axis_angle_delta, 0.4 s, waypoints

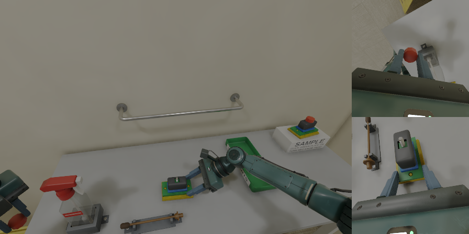R 465 -51 827, -8 75 -65, 99 10 0, 53. L 295 391 960, -1 0 -100, 88 -48 -1, 30. Base. Head 0 37. Camera 116 0 1404, 80 0 -60, 0 -100 0

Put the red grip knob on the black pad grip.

right position: 0.0 0.0 0.0; rotation: -0.94 0.33 -0.13 0.1; gripper: 4.3
left position: 2.8 -6.5 11.1; rotation: -0.10 0.04 0.99 3.7; gripper: 0.0
base: 0.0 0.0 0.0
head: 0.1 0.0
